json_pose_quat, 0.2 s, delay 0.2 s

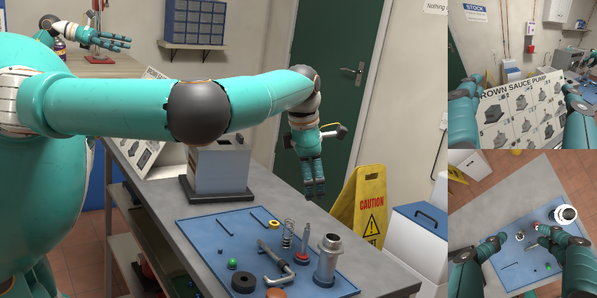R 569 -330 182, 30 1 -95, -35 -93 -12, 50, tips 0 -34 145, 12 33 146, -12 33 146. L 301 429 350, 90 -39 -17, -40 -92 -1, 126, tips 0 75 145, 12 -74 147, -12 -74 147. Base. Camera 36 -1004 559, 40 85 -35, 92 -39 10
{"right": {"position": [0.569, -0.330, 0.182], "rotation": [0.035, -0.970, 0.186, -0.150], "gripper": 0.050, "thumb": [0.000, -0.034, 0.145], "index": [0.012, 0.033, 0.146], "middle": [-0.012, 0.033, 0.146]}, "left": {"position": [0.301, 0.429, 0.350], "rotation": [0.127, 0.748, -0.161, 0.631], "gripper": 0.126, "thumb": [0.000, 0.075, 0.145], "index": [0.012, -0.074, 0.147], "middle": [-0.012, -0.074, 0.147]}, "base": [0.000, 0.000, 0.000]}

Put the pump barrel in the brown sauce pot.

{"right": {"position": [0.572, -0.417, 0.161], "rotation": [-0.001, -0.994, 0.057, -0.090], "middle": [-0.012, 0.032, 0.146]}, "left": {"position": [0.302, 0.429, 0.350]}}
